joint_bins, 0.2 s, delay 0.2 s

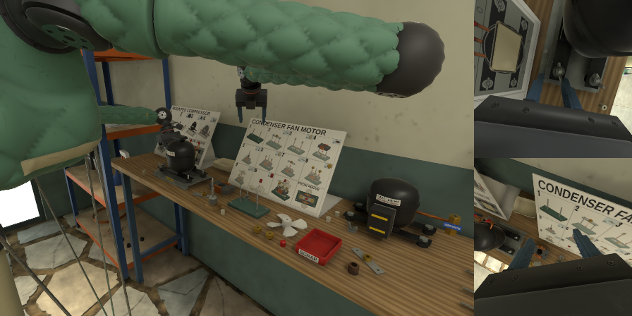R joints 65 67 -74 128 -121 68 42, 681 -275 284, 45 18 -88, 37 -93 0, 76. L joints 46 45 -66 101 -103 74 -56, 707 157 55, -9 -37 -93, -97 23 0, 34. Torso joints 821. Base. Camera -228 -720 459, 83 47 -31, 49 -87 0

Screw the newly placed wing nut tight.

128 128 128 128 128 128 128 176 127 128 127 132 124 127 134 78 128 128 128 128
